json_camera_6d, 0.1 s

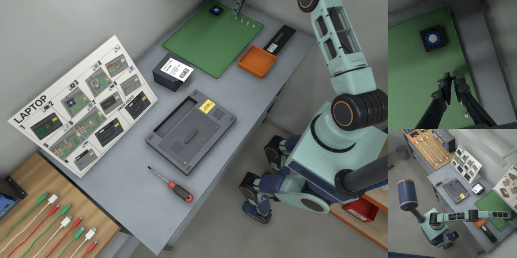R 210 -579 1219, -18 30 94, 65 -68 34, 8. Base. Camera 884, 0 -45 -89
{"arm": {"position": [0.210, -0.579, 1.219], "rotation": [-0.741, -0.668, 0.070, 0.647, -0.682, 0.341], "gripper": 0.008}, "base": [0.000, 0.000, 0.000]}

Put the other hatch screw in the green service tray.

{"arm": {"position": [0.212, -0.577, 1.221], "rotation": [-0.741, -0.668, 0.070, 0.647, -0.682, 0.341], "gripper": 0.000}, "base": [0.000, 0.000, 0.000]}
